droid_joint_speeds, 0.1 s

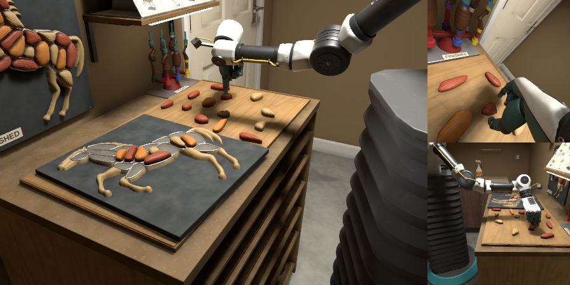R joints 29 30 56 -10 -78 76, 469 -600 55, 0 0 -100, 3 -100 0, 31, tips 15 15 124, 15 79 126, 6 43 74, -10 40 66, -21 39 59. Torso joints 443. Base. Camera 335 569 471, 14 -87 -47, -99 -15 -1

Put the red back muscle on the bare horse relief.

[0.02, -0.04, -0.17, -0.03, 0.17, 0.00, 0.67, 0.000, 0.000, 0.000, 0.000, 0.000, 0.000, 0.000, 0.000, 0.000, 0.000, 0.000, 0.000, 0.000, 0.000, 0.000, 0.000, 0.000, 0.000, 0.00]
